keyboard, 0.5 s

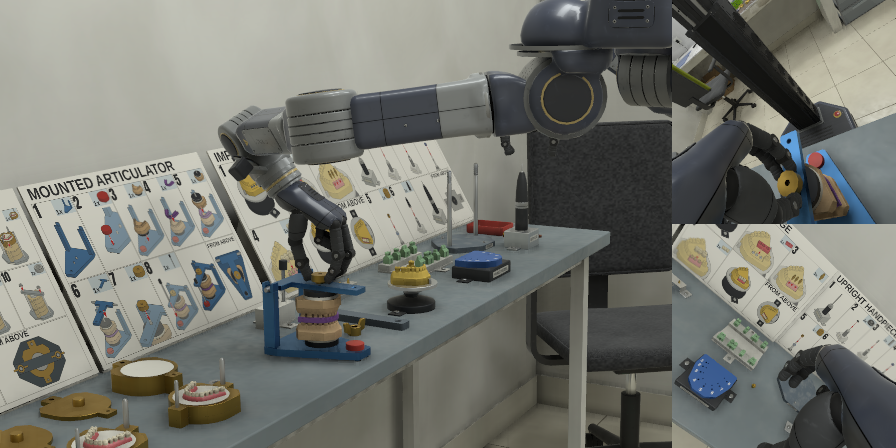R 366 283 2134, 0 100 0, -89 0 46, 68, tips 15 5 124, 23 88 125, 6 88 125, -10 41 66, -21 40 59. L -34 397 1636, 0 100 0, -96 0 29, 19, tips 15 -30 124, 24 -64 125, 6 -64 125, -10 -42 56, -22 -41 51. Base. Camera 521, 0 19 98, 100 2 0

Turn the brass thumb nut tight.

L> r4 z5 thumb -1 23 7 index 2 -13 3 middle 0 -13 4 ring 1 1 1
